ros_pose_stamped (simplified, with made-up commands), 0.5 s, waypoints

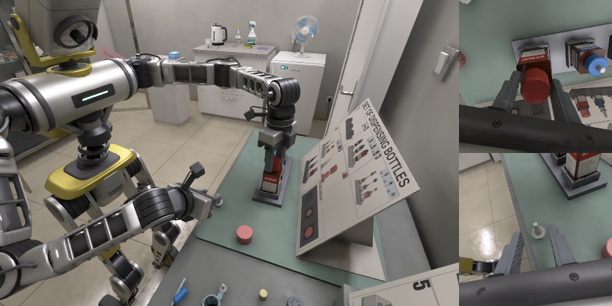R 444 20 81, 3 82 -57, 100 -4 0, 36. L 564 176 133, 0 0 -100, 26 97 0, 42. Camera 700 -344 525, -39 73 -56, 88 47 0
right_pose: {position: {x: 0.4443, y: 0.0199, z: 0.0812}, orientation: {x: -0.637, y: -0.615, z: -0.335, w: 0.322}}
right_gripper: {position: 0.0361}
left_pose: {position: {x: 0.5641, y: 0.1757, z: 0.1327}, orientation: {x: 0.131, y: 0.991, z: 0.000, w: 0.001}}
left_gripper: {position: 0.0421}

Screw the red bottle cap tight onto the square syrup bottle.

right_pose: {position: {x: 0.4444, y: 0.0200, z: 0.0811}, orientation: {x: -0.637, y: -0.615, z: -0.335, w: 0.322}}
left_pose: {position: {x: 0.5641, y: 0.1756, z: 0.1307}, orientation: {x: 0.027, y: 1.000, z: 0.001, w: 0.001}}
left_gripper: {position: 0.0485}
